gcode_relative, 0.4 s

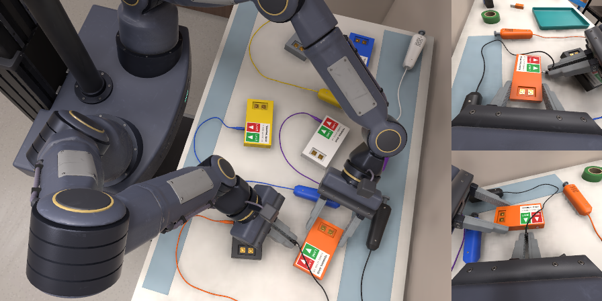R 491 -224 817, 76 -17 -63, -22 -98 0, 6. L 562 -188 820, -17 -76 -63, -98 22 0, 59. Base. Camera 398 -372 1626, -9 34 -94, 96 28 1

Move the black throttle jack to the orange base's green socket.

T1 G91 G1 X11.2 Y-2.7 Z-0.3 A0.0 B0.0 C0.0 S0.0
T2 G91 G1 X-3.9 Y1.3 Z-0.1 A0.0 B0.6 C-1.5 S49.6
